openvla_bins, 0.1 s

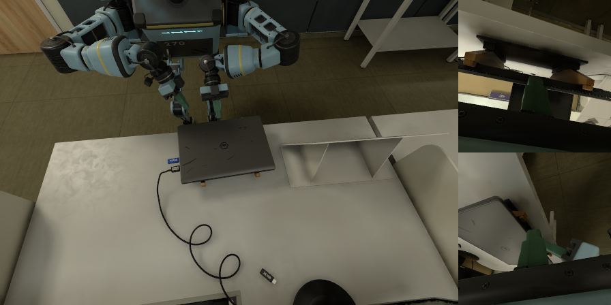R -171 -184 823, 41 63 66, 3 -73 68, 0. L -44 -152 870, 17 98 4, 98 -18 11, 0. Base. Camera 774, 2 -48 -88

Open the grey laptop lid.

128 128 128 128 128 128 0 128 131 127 128 128 128 0 128 128 128
